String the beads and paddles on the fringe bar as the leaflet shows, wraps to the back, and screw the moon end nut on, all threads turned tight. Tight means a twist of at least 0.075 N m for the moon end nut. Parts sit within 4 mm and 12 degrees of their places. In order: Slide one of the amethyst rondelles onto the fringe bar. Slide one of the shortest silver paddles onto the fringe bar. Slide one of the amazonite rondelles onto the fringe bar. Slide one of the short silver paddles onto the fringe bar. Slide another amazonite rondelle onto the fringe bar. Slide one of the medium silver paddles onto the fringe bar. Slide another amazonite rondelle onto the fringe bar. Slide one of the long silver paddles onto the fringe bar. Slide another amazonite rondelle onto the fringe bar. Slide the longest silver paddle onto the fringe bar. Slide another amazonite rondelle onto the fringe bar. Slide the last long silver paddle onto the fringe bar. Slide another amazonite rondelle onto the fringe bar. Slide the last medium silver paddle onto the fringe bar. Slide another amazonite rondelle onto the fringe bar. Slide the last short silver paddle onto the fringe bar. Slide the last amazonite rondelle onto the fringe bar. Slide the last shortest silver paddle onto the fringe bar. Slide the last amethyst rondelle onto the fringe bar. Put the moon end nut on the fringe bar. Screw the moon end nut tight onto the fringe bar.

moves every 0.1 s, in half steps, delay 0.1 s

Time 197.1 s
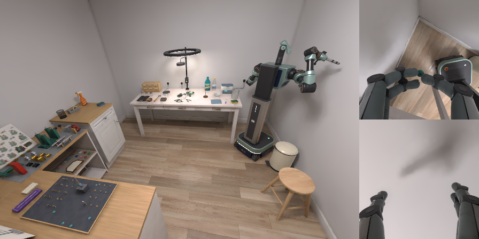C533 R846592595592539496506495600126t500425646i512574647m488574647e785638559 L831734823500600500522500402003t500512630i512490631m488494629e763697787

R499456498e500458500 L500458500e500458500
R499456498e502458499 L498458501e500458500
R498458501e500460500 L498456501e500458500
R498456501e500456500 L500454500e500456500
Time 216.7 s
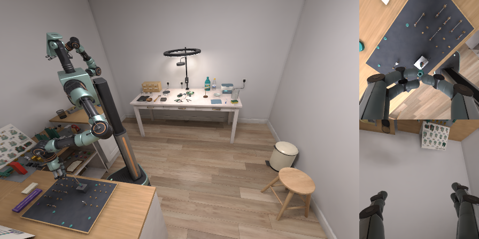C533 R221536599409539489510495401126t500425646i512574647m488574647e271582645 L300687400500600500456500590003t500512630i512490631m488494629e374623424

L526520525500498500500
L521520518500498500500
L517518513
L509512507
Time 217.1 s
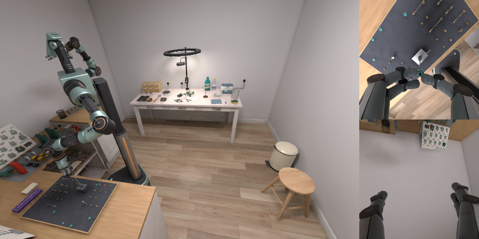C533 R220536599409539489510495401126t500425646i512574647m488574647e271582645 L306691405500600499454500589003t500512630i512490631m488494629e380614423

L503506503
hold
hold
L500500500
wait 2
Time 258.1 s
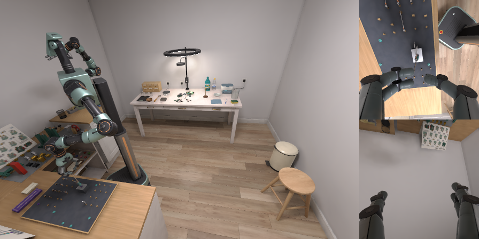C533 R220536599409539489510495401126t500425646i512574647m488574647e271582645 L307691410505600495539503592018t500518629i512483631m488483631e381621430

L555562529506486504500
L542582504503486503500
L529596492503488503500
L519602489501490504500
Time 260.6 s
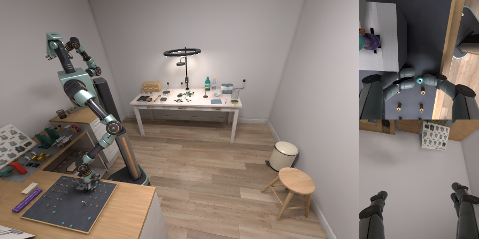C533 R221536599409539489510495401126t500425646i512574647m488574647e271582645 L322740413500600500521500598012t500514629i512486631m488486631e375640456

Lt500497500i500505500m500505500
Lt500502500i500505500m500500499
L500502500i500505500m500499500
Lt500500499i500500499m500501500
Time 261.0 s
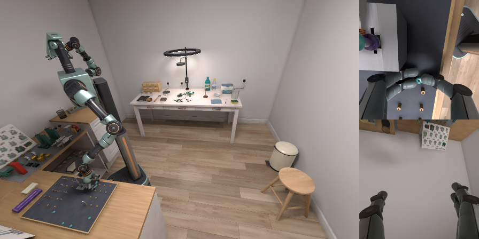C533 R221536599409539489510495401126t500425646i512574647m488574647e271582645 L322740413500600500521500598005t500512630i512491631m488489631e375640456

Lt500497499i500500499m500503499
Lt500496499i500501499m500504499
hold
hold
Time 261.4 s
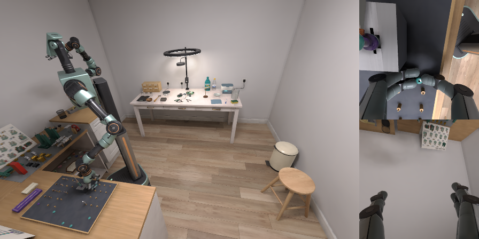C533 R221536599409539489510495401126t500425646i512574647m488574647e271582645 L322740413500600500521500598004t500512629i512493630m488489630e374641456

hold
L500486500
L499470503500498500500
L495448504500492500500
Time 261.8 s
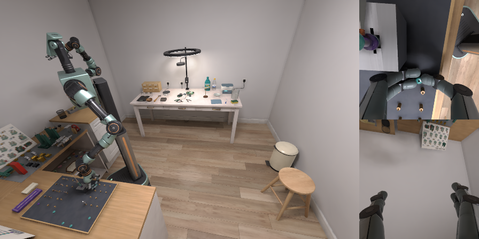C533 R221536599409539489510495401126t500425646i512574647m488574647e271582645 L322740413500600500521500598003t500511629i512494629m488489631e375640456

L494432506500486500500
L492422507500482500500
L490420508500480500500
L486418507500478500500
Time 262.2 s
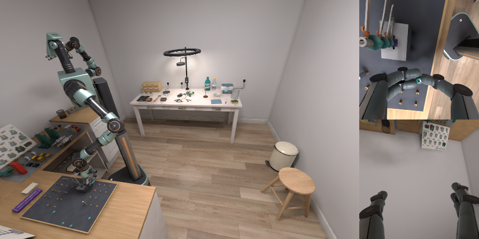C533 R221536599409539489510495401126t500425646i512574647m488574647e271582645 L321727415500600499512501599003t500511629i512494629m488489631e382633451

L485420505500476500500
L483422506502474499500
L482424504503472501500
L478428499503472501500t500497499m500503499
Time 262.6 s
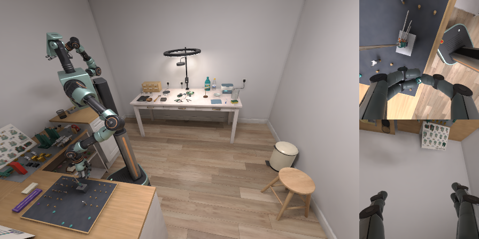C533 R221536599409539489510495401126t500425646i512574647m488574647e271582645 L318710416500600499495501600002t500511629i512494629m488490631e388620439

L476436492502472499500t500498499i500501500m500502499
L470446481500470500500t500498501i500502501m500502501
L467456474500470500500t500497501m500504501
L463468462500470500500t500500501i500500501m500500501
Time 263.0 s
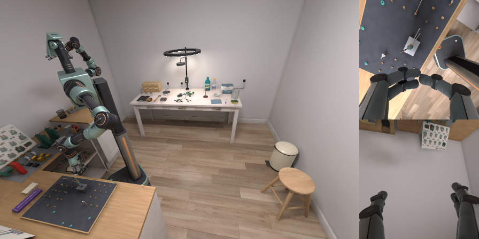C533 R221536599409539489510495401126t500425646i512574647m488574647e271582645 L313696415500600500475500597000t500508628i512495630m488493630e385606423

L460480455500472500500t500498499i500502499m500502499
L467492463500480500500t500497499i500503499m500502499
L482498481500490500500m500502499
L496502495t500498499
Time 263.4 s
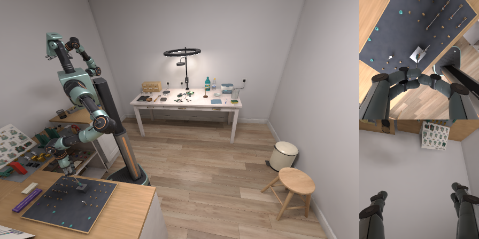C533 R220536599409539489510495401126t500425646i512574647m488574647e271582645 L306692407500600500457500590000t500506629i512496630m488495630e381615424

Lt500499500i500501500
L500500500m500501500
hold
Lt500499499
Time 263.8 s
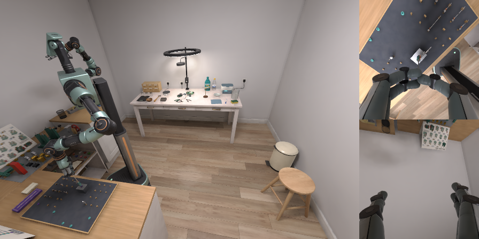C533 R221536599409539489510495401126t500425646i512574647m488574647e271582645 L305692406500600500456500590000t500506629i512496630m488495630e380616425

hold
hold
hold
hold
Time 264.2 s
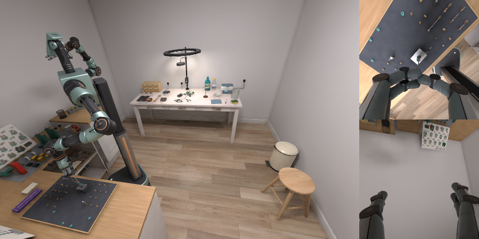C533 R221536599409539489510495401126t500425646i512574647m488574647e271582645 L305692406500600500456500590000t500506629i512496631m488495630e380616425

B495498500
B486494500
B475488500
B466483500
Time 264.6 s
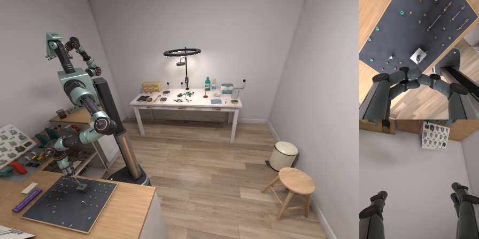C533 R221536600409539489510495401126t500425646i512574647m488574647e273582647 L306693407500600500456500590000t500506629i512496631m488495630e382616427

B456479500
B448476500
B444473500
B440471500
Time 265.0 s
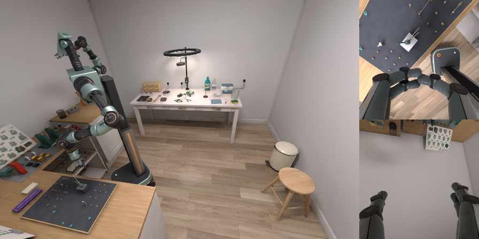C533 R230536618409539489510495401126t500425646i512574647m488574647e281583664 L315692425500600500456500590000t500506629i512496631m488495630e390616444

B438470500
B438471500
B442473500
B444474500
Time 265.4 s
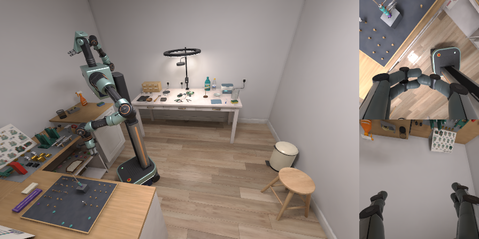C533 R243536644409539489510495401126t500425646i512574647m488574647e294582689 L328692450500600500456500590000t500506629i512496631m488495630e403616469

B452477500
B459480500
B469485500
B478490501
